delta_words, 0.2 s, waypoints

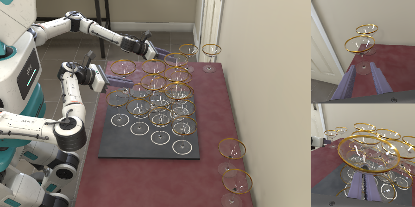R -104 832 1089, 81 46 35, 40 0 -92, 7. L 88 948 1460, 84 47 28, 32 0 -95, 40. Base. Camera 1041, 0 65 76, 100 0 0

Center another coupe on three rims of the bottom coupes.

R right 11 down 9 away 2 close 7 L right 27 down 16 away 11 B500500500
